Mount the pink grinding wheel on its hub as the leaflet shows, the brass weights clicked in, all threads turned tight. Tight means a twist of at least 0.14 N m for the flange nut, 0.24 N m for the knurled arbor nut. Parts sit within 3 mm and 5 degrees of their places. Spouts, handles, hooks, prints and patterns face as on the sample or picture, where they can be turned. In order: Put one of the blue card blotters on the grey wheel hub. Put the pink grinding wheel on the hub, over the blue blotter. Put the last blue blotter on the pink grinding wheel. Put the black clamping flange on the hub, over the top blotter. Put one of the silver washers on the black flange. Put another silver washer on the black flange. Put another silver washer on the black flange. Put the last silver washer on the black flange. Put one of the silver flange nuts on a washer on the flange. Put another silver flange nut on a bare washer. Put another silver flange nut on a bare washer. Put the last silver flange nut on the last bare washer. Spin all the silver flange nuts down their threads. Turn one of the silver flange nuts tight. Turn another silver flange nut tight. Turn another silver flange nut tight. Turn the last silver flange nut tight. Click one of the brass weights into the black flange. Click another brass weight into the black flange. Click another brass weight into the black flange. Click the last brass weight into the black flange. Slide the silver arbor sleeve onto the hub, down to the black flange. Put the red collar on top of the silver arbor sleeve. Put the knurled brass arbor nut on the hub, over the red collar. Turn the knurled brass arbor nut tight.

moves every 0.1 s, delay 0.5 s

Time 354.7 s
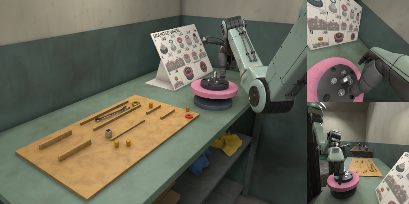C524 R578594532501600504529496596059t519502649i520610650m508553590r487549579e582572421

R487501498t506494499
R486500504t508495499
R490500510t509500500
R495500513
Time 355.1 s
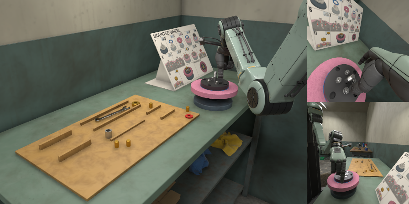C524 R575594530501600504529496596055t517507649i520610650m508553590r487549579e581573420

R494500512t502503501
R490500509t498502501
R486499504t496502501
R486499501t498504500
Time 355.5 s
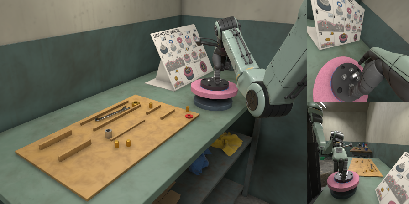C524 R570594528501600504528496596063t518498648i520610650m508553590r487549579e580573419

R488500505
R491501510t503505501
R498500512t504507501
R505500513t502508501
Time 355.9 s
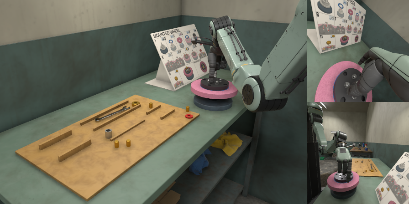C524 R568594533501600504529496596062t523500648i520610650m508553590r487549579e578570423

R511501508t500508501
R513501503t498504500
R513500506t496501500
R511500511t495499500
